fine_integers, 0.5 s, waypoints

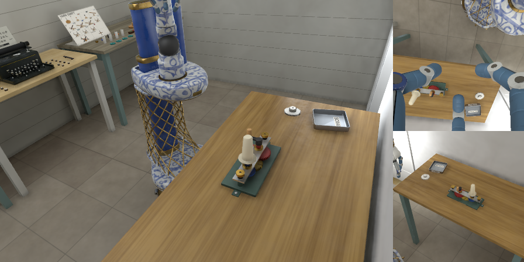R 360 -162 1315, 0 0 -100, 0 100 0, 52, tips 0 -34 147, 29 17 147, -29 17 147. Base. Camera 1301 -719 1504, -68 46 -57, 60 79 -8
36014,-16154,131493,12,31405,-14,5187,0,-3407,14669,2930,1698,14651,-2930,1698,14651,0,0,0

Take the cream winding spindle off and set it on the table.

36138,-16226,131497,12,31410,-12,5208,0,-3376,14703,2886,1689,14711,-2887,1689,14711,5026,-3611,-1
